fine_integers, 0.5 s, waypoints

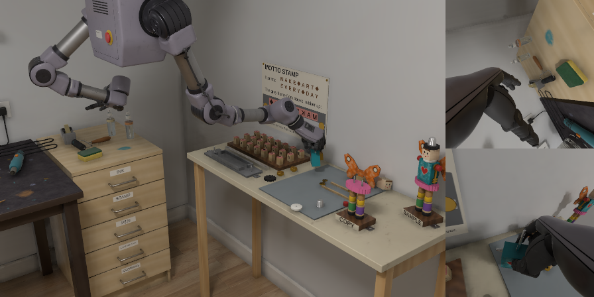R 615 -256 904, 26 16 -95, 62 -78 4, 13, tips 12 27 124, 22 66 125, 5 43 69, -11 40 61, -27 38 56. L 23 484 1012, -69 59 -42, -71 -66 24, 96, tips 15 12 123, 26 -105 124, 5 -106 125, -16 -106 122, -40 -102 103. Base. Camera -693 -1584 1643, 51 77 -37, 83 -56 -3
61500,-25593,90399,-28687,-10083,-4626,1321,1234,2678,12373,2221,6647,12516,500,4349,6932,-1138,3987,6135,-2716,3783,5564,2275,48399,101223,-21802,11608,15339,9600,1504,1197,12309,2592,-10543,12444,500,-10619,12530,-1612,-10632,12169,-3972,-10203,10318,0,0,0

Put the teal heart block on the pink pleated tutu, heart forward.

56839,-36520,95357,-26635,-13093,-4415,35,1885,4967,11680,2021,4349,11708,500,4351,6452,-1143,4088,5750,-2719,3884,5230,2269,48363,101193,-21790,11614,15344,9600,1501,1195,12309,2592,-10541,12444,500,-10617,12530,-1611,-10632,12169,-3972,-10201,10319,7,-3,1
